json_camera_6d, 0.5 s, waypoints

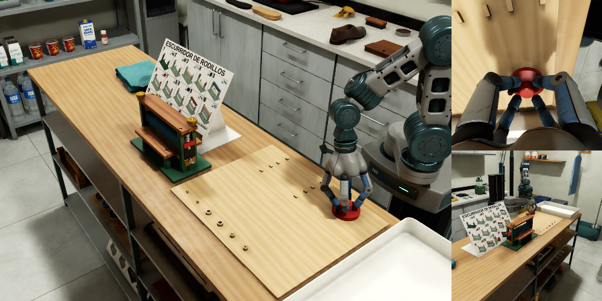R 345 145 1256, 12 93 35, 94 1 -35, 37, tips 0 -28 158, 29 0 158, 0 28 158, -29 0 158. Base. Camera 875, 0 -83 -56
{"arm": {"position": [0.345, 0.145, 1.256], "rotation": [0.327, -0.368, 0.871, 0.938, 0.010, -0.348], "gripper": 0.037, "thumb": [0.000, -0.028, 0.158], "index": [0.029, 0.000, 0.158], "middle": [0.000, 0.028, 0.158], "ring": [-0.029, 0.000, 0.158]}, "base": [0.000, 0.000, 0.000]}

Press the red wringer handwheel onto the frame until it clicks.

{"arm": {"position": [0.346, 0.148, 1.257], "rotation": [0.328, -0.365, 0.871, 0.937, 0.004, -0.351], "gripper": 0.028, "thumb": [0.000, -0.022, 0.157], "index": [0.020, 0.000, 0.157], "middle": [0.000, 0.025, 0.157], "ring": [-0.024, 0.000, 0.157]}, "base": [0.000, 0.000, 0.000]}
